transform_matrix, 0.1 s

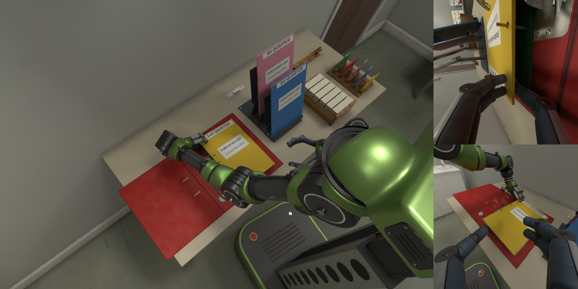R 288 13 979, 53 73 -43, 84 -53 14, 59, tips 0 -39 145, 12 37 147, -12 37 146. L 573 237 817, 8 -88 -46, 5 47 -88, 0, tips 0 11 146, 12 -6 145, -12 -4 145. Base. Camera 56 538 1922, 38 -28 -88, -50 -86 5
right matrix: 0.125 0.840 0.529 0.288 0.435 -0.525 0.731 0.013 0.892 0.139 -0.431 0.979; gripper: 0.059; thumb: 0.000 -0.039 0.145; index: 0.012 0.037 0.147; middle: -0.012 0.037 0.146
left matrix: -0.996 0.046 0.077 0.573 -0.047 0.468 -0.883 0.237 -0.076 -0.883 -0.464 0.817; gripper: 0.000; thumb: 0.000 0.011 0.146; index: 0.012 -0.006 0.145; middle: -0.012 -0.004 0.145
base: 0.000 0.000 0.000

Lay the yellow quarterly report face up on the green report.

right gripper: 0.060; thumb: 0.000 -0.040 0.145
left matrix: -0.996 0.034 0.080 0.573 -0.049 0.548 -0.835 0.239 -0.072 -0.836 -0.544 0.817; thumb: 0.000 0.003 0.143; index: 0.012 0.000 0.142; middle: -0.012 0.003 0.142
